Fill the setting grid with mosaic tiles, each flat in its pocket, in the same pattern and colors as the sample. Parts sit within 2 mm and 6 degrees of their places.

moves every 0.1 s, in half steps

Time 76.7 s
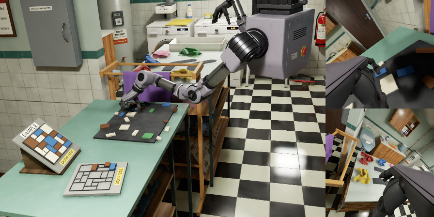C524 R585600809500600500429500570096t515488623i526605624m505606625r484606622l460602603e621616749 L440692690501600500599499483031t515485609i524422610m505457574r489460566l473462559e529650637

L500514510
hold
hold
hold
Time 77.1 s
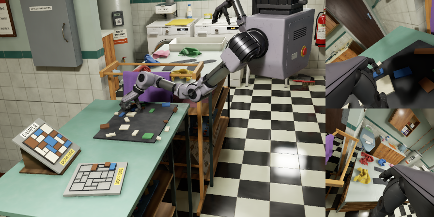C524 R585600809500600500429500570096t515488623i526605624m505606625r484606622l460602603e621616749 L440693691500600500599500485031t515485609i524422610m505457574r489460566l473462559e529650638

hold
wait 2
L498514500500498500500
L496524502
L498524502
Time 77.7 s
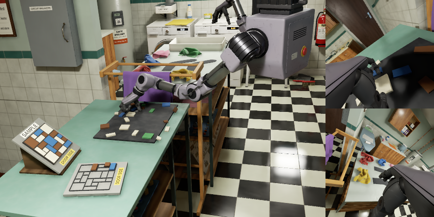C524 R585600809500600500429500570096t515488623i526605624m505606625r484606622l460602603e621616749 L440697692500600500599500486031t515485609i524422610m505457574r489460566l473462559e529649639

L500516500
L500512498
L502508498
Lt500499500
hold
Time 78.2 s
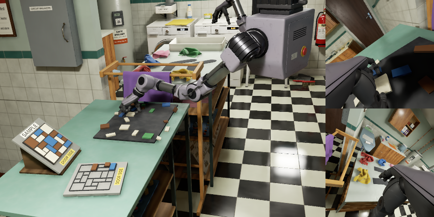C524 R585600809500600500429500570096t515488623i526605624m505606625r484606622l460602603e621616749 L440697692499600500599501486031t515485609i524423610m505457574r489460566l473462559e529649638

Li500502500
Li500505500
hold
Li500505501
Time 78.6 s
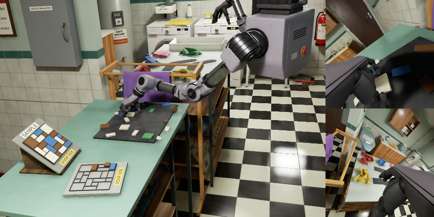C524 R585600809500600500429500570096t515488623i526605624m505606625r484606622l460602603e621616749 L440698692500600500599500486028t516485609i523427609m505457574r489460566l473462559e529649638

Li500502500
Lt500497500
L502502500500500498500t500495499i500503498m500500497r500500498l500500498
Li500503499r500500497
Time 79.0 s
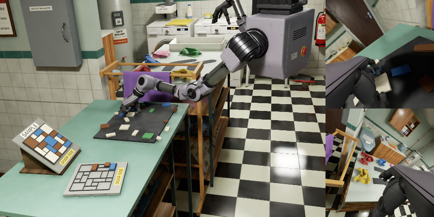C524 R585600809500600500429500570096t515488623i526605624m505606625r484606622l460602603e621616749 L440698692500600500599500486027t515484609i523428609m505457574r489460565l473462559e529649638

Lt500494499i499505499m500500497l500500497
Lm500500497r500500497
Lm500500497l500500498
Lt501495499m500500497r500499498l500499498
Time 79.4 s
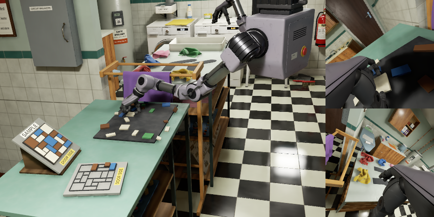C524 R585600809500600500429500570096t515488623i526605624m505606625r484606622l460602603e621616749 L440698692500600500599500486026t515483609i523428609m505457569r489460562l473462556e529649639

L500494500
L500482494
L493470474500498500500
L486464449t501494499i500507498m500499498r500499498l500500499
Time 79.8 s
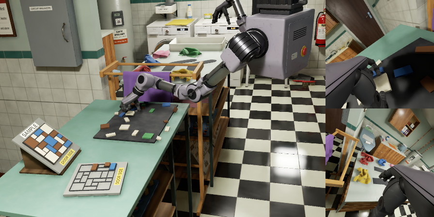C524 R585600809500600500429500570096t515488623i526605624m505606625r484606622l460602603e621616749 L440695690501600500599499486026t515483609i523428610m505457568r489459561l473461555e529650637

L477464421498496500500t501493499i499508498l500499498
L474470403498494500500t501492499i499509497m500500497r500499497
L474482397498494500500
L471494395498496500500m500499498r500499498l500499498
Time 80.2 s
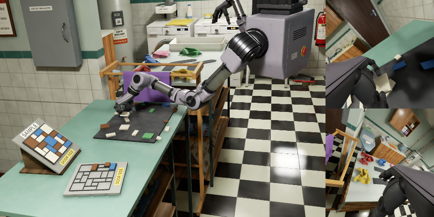C524 R585600809500600500429500570096t515488623i526605624m505606625r484606622l460602603e621616749 L434688670500600499599500490026t515483609i523428610m505456565r488458558l472460553e526656624

L472500399498496500500
L471500395498494500500
L474500399498494500500
L472500397496494500500
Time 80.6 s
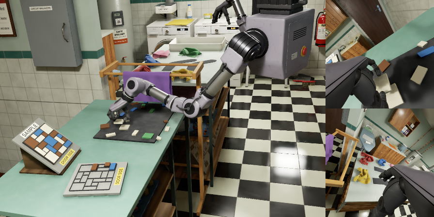C524 R585600809500600500429500570096t515488623i526605624m505606625r484606622l460602603e621616749 L428689648500600498600500494026t515483609i523428610m505455564r488457557l472460551e521658607

L472498397
L472498397498496500500
L474498397498494500500
L472500397498494500500
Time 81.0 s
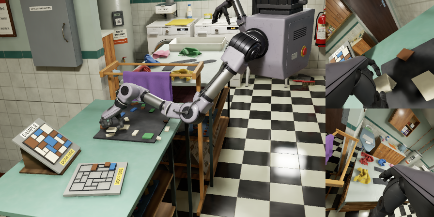C524 R585600809500600500429500570096t515488623i526605624m505606625r484606622l460602603e621616749 L422688625500600496600500497026t515483609i523428610m505455564r488457557l472460551e517656588

L472500399498494500500
L471500395498494500500
L471500395500494500500
L474498399500496500500
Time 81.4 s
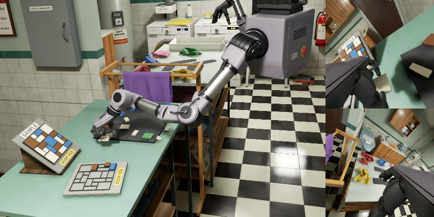C524 R585600809500600500429500570096t515488623i526605624m505606625r484606622l460602603e621616749 L416689603500600495600500502026t515483609i523428610m505455564r488457557l472460551e514650571

L474498399498496502500
L471498395498494502500
L471500395498494500500
L471500393498494500500
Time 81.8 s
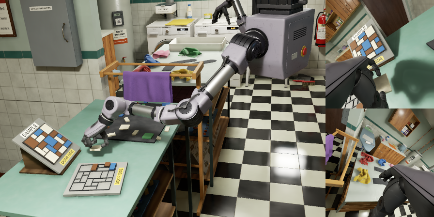C524 R585600809500600500429500570096t515488623i526605624m505606625r484606622l460602603e621616749 L410689581500600494600500505026t515483609i523428610m505455564r488457557l472460551e512641558

L472506397498494500500
L474514401
L479514421498496502500
L486512447
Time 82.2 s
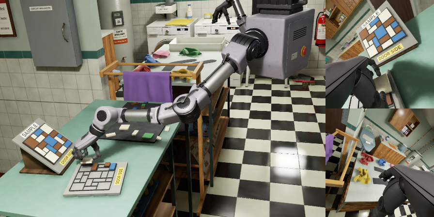C524 R585600809500600500429500570096t515488623i526605624m505606625r484606622l460602603e621616749 L404691560500600493600500509026t515483609i523428610m505455564r488457557l472460551e510635555

L493514474
L498512492
L500508500
hold
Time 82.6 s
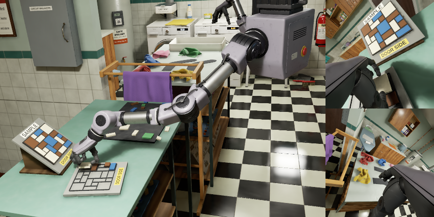C524 R585600809500600500429500570096t515488623i526605624m505606625r484606622l460602603e621616749 L403693557500600493600501509026t515483609i523428610m505455564r488457557l472460551e509636556

hold
hold
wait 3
L496506500508500500500
L494510500514500499500
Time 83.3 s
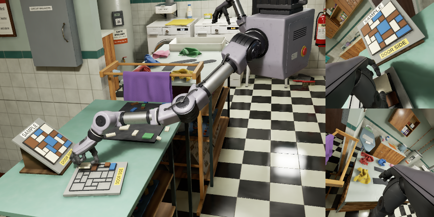C524 R585600809500600500429500570096t515488623i526605624m505606625r484606622l460602603e621616749 L403694557500600495600501509026t515483609i523428610m505455564r488457557l472460551e508636557

L496510500512500499500
L500510500
L500508502
L500504504
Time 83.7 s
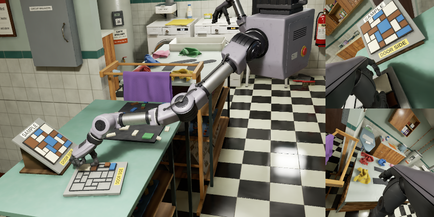C524 R585600809500600500429500570096t515488623i526605624m505606625r484606622l460602603e621616749 L402696557500600500600500509026t515483609i523428610m505455564r488457557l472460551e508636558

hold
L500500502
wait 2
Lt501494498i499507497m500500499r500500499
L500500500498500500500t501498499i500502499m500500499r500500499
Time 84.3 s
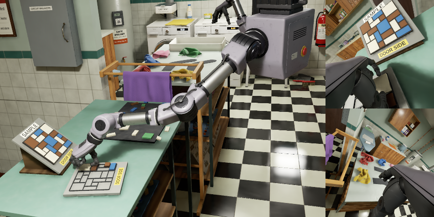C524 R585600809500600500429500570096t515488623i526605624m505606625r484606622l460602603e621616749 L402696558500600500600500509026t515483609i523428610m505455563r488457556l472460551e508636558

Lt500501500i500499500m500500501r500500501
L500498500m500500501r500500501
L500488500t500502500i500499500
L502480504502502500500t500502500i500496500m500501503r500501502l500501502
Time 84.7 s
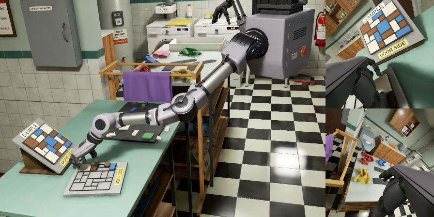C524 R585600809500600500429500570096t515488623i526605624m505606625r484606622l460602603e621616749 L402695558500600499600500509028t515484609i523428610m505455564r488457557l472460551e508636558

L509474526502508500500i500495500m500501506r500501505l501502505
L516472551500514500500t500500499m500501507r500501505l501503506
L527478579500522500500t500499499m500500506r500501505l500502505
L532482595500528500500m500500504r500501504l500501504
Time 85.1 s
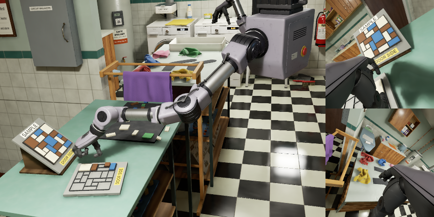C524 R585600809500600500429500570096t515488623i526605624m505606625r484606622l460602603e621616749 L406689568500600500600500499030t515485608i524423610m505456571r488459562l473463557e511635552

L534490601502530498500m500500503r500501504
L534496601502530498500
L534500603502530498500
L534502603500530500500i500501499
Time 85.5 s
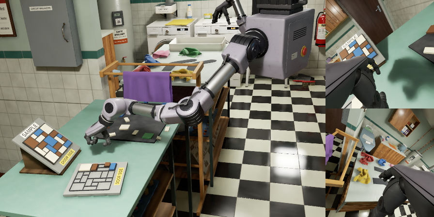C524 R585600809500600500429500570096t515488623i526605624m505606625r484606622l460602603e621616749 L413688589500600500597500477030t515484608i524423610m505456574r489460566l473463559e513639553

L534500605500532500500
L534500601500530498500
L532500601502530498500
L532500603502530500500
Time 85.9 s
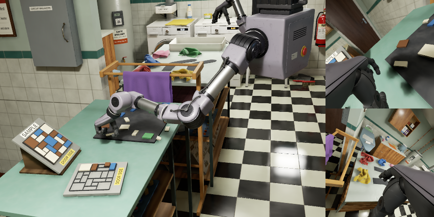C524 R585600809500600500429500570096t515488623i526605624m505606625r484606622l460602603e621616749 L421688612500600500589500455030t515484608i524424609m505456574r489460566l473463559e514647563

L532500599500528500500
L532500599500528500500
L534500601500530500500
L534502603500530500500
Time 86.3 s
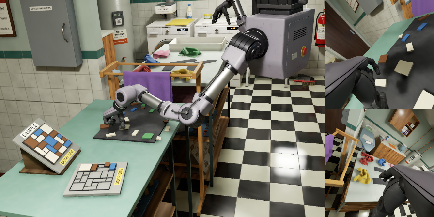C524 R585600809500600500429500570096t515488623i526605624m505606625r484606622l460602603e621616749 L428688634500600500577500437030t515484608i524424609m505456574r489460566l473463559e516654578

L534502601500530498500
L534500603500530498500
L532500603500530500500
L532502601500530500500
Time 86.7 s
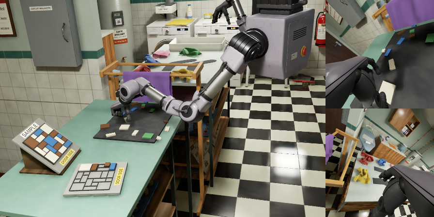C524 R585600809500600500429500570096t515488623i526605624m505606625r484606622l460602603e621616749 L435688653500600500564500423030t515484608i524424609m505456574r489460566l473463559e517657597

L534500601500530500500
L534500601500530500500
L534500603500530500500
L532500603500528500500
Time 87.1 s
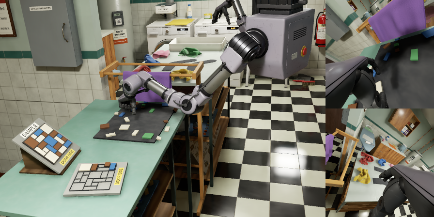C524 R585600809500600500429500570096t515488623i526605624m505606625r484606622l460602603e621616749 L443688678500600500542500409030t515484608i524424609m505456574r489460566l473463559e519654615

L532500601500528500500
L534502603500530500500
L534508601500530500500
L532516599500528500500
